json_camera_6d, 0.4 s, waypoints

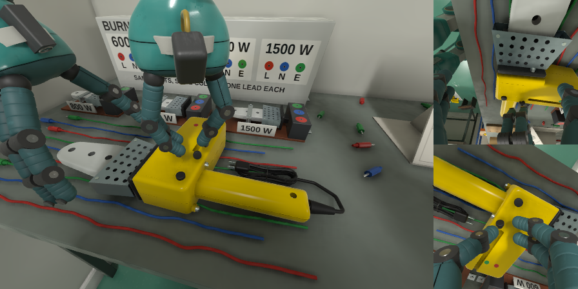R -36 -8 228, -4 76 65, -96 14 -23, 17, tips 0 -18 145, 12 16 147, -12 16 147. L -142 -2 216, 41 76 51, 20 -62 76, 126, tips 0 75 145, 12 -74 147, -12 -74 147. Base. Head 14 40. Camera 249, 0 -77 -64
{"right": {"position": [-0.036, -0.008, 0.228], "rotation": [0.267, 0.630, -0.729, -0.963, 0.144, -0.228], "gripper": 0.017, "thumb": [0.000, -0.018, 0.145], "index": [0.012, 0.016, 0.147], "middle": [-0.012, 0.016, 0.147]}, "left": {"position": [-0.142, -0.002, 0.216], "rotation": [-0.889, 0.214, 0.405, 0.197, -0.620, 0.760], "gripper": 0.126, "thumb": [0.000, 0.075, 0.145], "index": [0.012, -0.074, 0.147], "middle": [-0.012, -0.074, 0.147]}, "base": [0.000, 0.000, 0.000], "head": [0.237, 0.697]}

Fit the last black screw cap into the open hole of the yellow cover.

{"right": {"position": [-0.028, -0.009, 0.230], "rotation": [0.570, 0.537, -0.622, -0.821, 0.342, -0.456], "gripper": 0.017, "thumb": [0.000, -0.017, 0.146], "index": [0.012, 0.016, 0.147], "middle": [-0.012, 0.016, 0.147]}, "left": {"position": [-0.142, -0.002, 0.216], "rotation": [-0.889, 0.214, 0.405, 0.197, -0.620, 0.760], "gripper": 0.126, "thumb": [0.000, 0.074, 0.146], "index": [0.012, -0.074, 0.147], "middle": [-0.012, -0.074, 0.147]}, "base": [0.000, 0.000, 0.000], "head": [0.237, 0.697]}
